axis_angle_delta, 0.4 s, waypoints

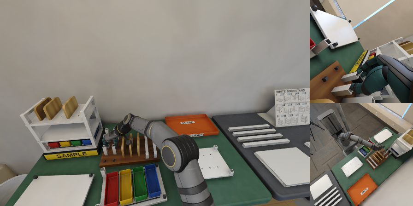R 543 332 875, 22 13 -97, -5 99 12, 27, tips 13 19 105, 18 59 106, 3 60 106. Base. Camera 30 148 1440, 85 -10 -52, -12 -99 0

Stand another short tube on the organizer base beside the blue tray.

position: 2.3 -0.2 -4.7; rotation: 0.44 -0.75 -0.49 2.1; gripper: 2.8; thumb: 0.0 0.0 0.0; index: 0.0 0.0 0.0; middle: 0.0 0.1 0.0
base: 0.0 0.0 0.0
